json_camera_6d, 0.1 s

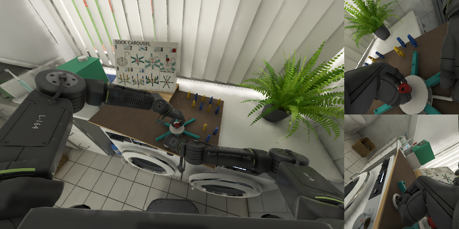R -17 157 598, -8 34 94, -83 -55 13, 0, tips 18 37 68, 14 40 105, 5 37 62, -9 34 56, -19 33 50. L 28 58 635, -2 65 76, -98 14 -14, 19, tips 14 -23 105, 20 -54 105, 4 -54 105, -8 -35 48, -18 -34 43. Base. Head 2 49. Camera 580, 0 -65 -76
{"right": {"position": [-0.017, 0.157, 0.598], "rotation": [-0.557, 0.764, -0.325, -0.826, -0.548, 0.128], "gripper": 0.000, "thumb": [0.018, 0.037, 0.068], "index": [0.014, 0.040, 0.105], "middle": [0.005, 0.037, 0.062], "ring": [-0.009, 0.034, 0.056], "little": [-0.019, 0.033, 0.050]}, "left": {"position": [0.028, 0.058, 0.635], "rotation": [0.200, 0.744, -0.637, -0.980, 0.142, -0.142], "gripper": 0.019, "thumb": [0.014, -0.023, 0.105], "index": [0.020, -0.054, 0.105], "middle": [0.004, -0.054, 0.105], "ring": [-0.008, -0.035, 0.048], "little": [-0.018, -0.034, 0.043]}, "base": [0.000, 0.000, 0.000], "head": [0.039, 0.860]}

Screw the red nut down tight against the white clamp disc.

{"right": {"position": [-0.016, 0.157, 0.598], "rotation": [-0.558, 0.764, -0.325, -0.826, -0.549, 0.128], "gripper": 0.000, "thumb": [0.017, 0.037, 0.067], "index": [0.015, 0.040, 0.104], "middle": [0.005, 0.037, 0.062], "ring": [-0.009, 0.034, 0.056], "little": [-0.018, 0.033, 0.051]}, "left": {"position": [0.027, 0.058, 0.636], "rotation": [-0.104, 0.749, -0.654, -0.994, -0.089, 0.056], "gripper": 0.004, "thumb": [0.013, -0.042, 0.098], "index": [0.018, -0.044, 0.102], "middle": [0.004, -0.044, 0.101], "ring": [-0.009, -0.035, 0.047], "little": [-0.018, -0.035, 0.043]}, "base": [0.000, 0.000, 0.000], "head": [0.039, 0.860]}
